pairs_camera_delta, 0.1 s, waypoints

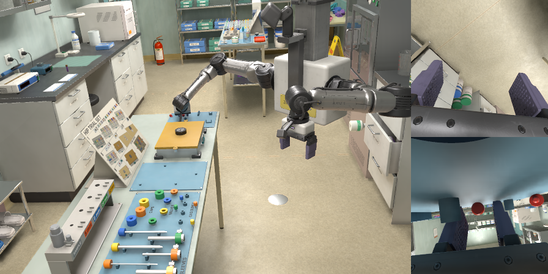R -134 -144 2362, 2 26 96, -100 9 -1, 38. L 302 40 1299, 8 91 42, -62 -28 73, 94. Base. Camera 864, -8 -91 -42

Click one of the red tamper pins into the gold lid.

R: position x=+0 y=+0 z=+0 rotation rx=-0.3 ry=+0.4 rz=+0.3 grip=-38 | L: position x=+0 y=+0 z=+0 | base forward=+0 left=+0 turn_left=+0.0
